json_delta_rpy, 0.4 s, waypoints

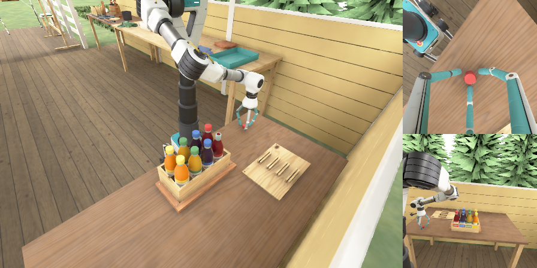R 425 150 15, 0 0 -100, 95 30 0, 50, tips 0 -31 200, 27 16 200, -27 16 200. Base. Camera 1005 -591 721, -62 44 -66, 57 82 2

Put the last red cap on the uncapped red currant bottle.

{"arm": {"position": {"x": -0.1, "y": 0.0, "z": -0.9}, "rotation": {"roll": 0.0, "pitch": -0.1, "yaw": 0.0}, "grip": 0.22, "thumb": {"thumb_x": 0.0, "thumb_y": 5.0, "thumb_z": 0.0}, "index": {"index_x": -5.0, "index_y": -3.0, "index_z": 0.0}, "middle": {"middle_x": 5.0, "middle_y": -3.0, "middle_z": 0.0}}, "base": {"forward": 0.0, "left": -0.2, "turn_left": 0.0}}
